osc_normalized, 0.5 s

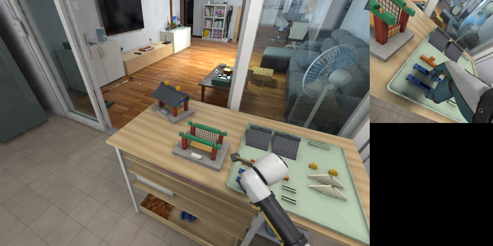R 404 -407 48, 0 0 -100, 72 -70 0, 29, tips 15 25 124, 24 69 125, 7 69 125, -10 40 66, -21 39 60. Base. Camera 91 -29 630, 77 -22 -60, -27 -96 1

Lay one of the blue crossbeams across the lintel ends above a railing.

[0.011, 0.000, -0.028, 0.000, 0.000, 0.000, 0.39, 0.000, 0.000, 0.000, 0.000, 0.000, 0.000, 0.000, 0.000, 0.000, 0.000, 0.000, 0.000, 0.000, 0.000, 0.000, 0.000, 0.000, 0.000]
